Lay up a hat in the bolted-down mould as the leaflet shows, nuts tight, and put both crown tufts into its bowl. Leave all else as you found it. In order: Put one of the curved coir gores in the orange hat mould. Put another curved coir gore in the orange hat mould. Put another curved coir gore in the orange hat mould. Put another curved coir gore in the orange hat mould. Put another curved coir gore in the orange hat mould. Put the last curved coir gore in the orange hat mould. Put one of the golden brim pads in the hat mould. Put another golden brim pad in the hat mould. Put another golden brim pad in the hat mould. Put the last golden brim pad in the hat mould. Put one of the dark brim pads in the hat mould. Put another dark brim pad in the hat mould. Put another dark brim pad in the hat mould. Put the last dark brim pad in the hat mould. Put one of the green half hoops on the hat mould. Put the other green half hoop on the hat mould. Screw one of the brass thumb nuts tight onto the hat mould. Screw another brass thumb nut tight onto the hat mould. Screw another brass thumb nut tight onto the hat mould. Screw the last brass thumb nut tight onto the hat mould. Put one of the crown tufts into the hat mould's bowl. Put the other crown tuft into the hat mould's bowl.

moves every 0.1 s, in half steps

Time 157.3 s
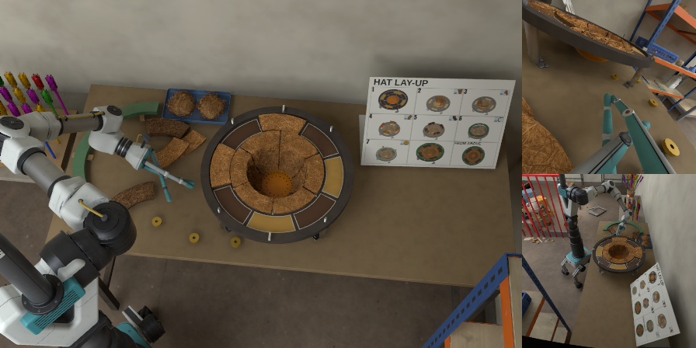C562 R430931468587532463458511410048t500580672i499508713m499496713e329838449

R542496476500496498500
R562498467
R569498466
R573500466
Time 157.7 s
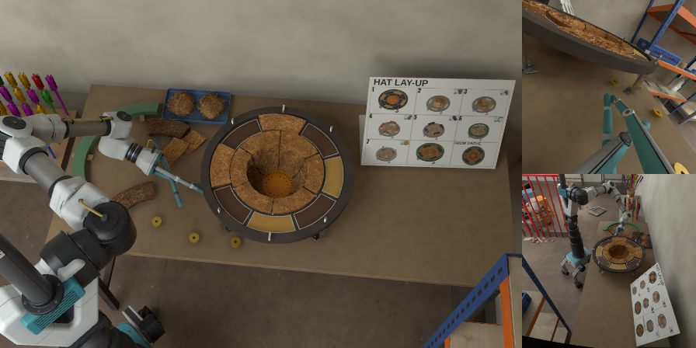C562 R441931463588531464459511409048t500580672i499508713m499496713e330839450

R573500466e529508530
R573500466
R573500466
R575500466
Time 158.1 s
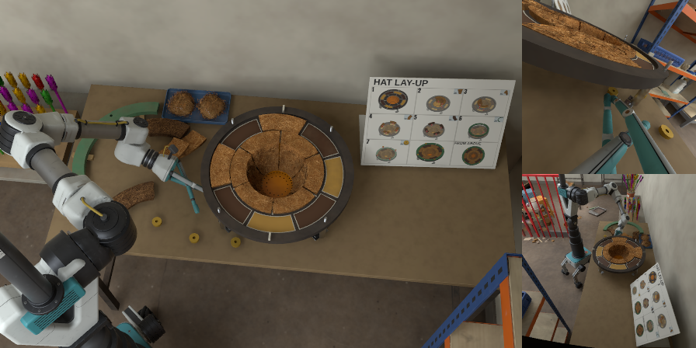C562 R454931458588531464459511409048t500580672i499508713m499496713e334841455

R573500466
R564502469500500502500
R548504476500500504500
R529508484502500506500
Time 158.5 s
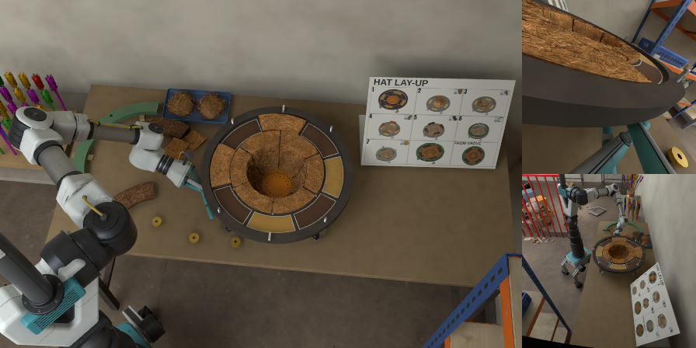C562 R464932454588532464459510409048t500580672i499508713m499496713e339843459

R511510491503500508500
hold
R494502497
R481500493i495498499m499503500
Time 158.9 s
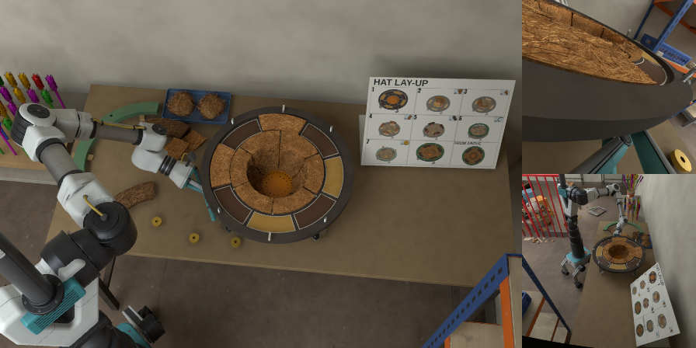C562 R464934453587535464458510410048t500580672i501507713m502495712e341842461

R467500491i494498499m498504500
R453500488i493497499m498504501
R447500486i492497498m498503501
R443500487m499503501
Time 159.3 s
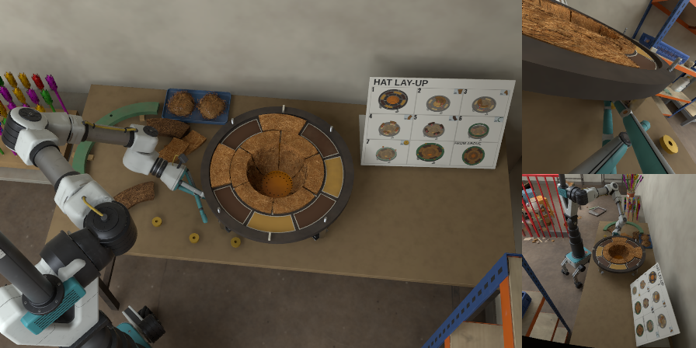C562 R457934451587535464459510410048t500580672i501507714m502495712e337840457

R441500485i490497497m498504501
R441500485500502498500i489497497m498505501
R441500485i488497497m497506501e474490474
R441500485i488496497m497507501
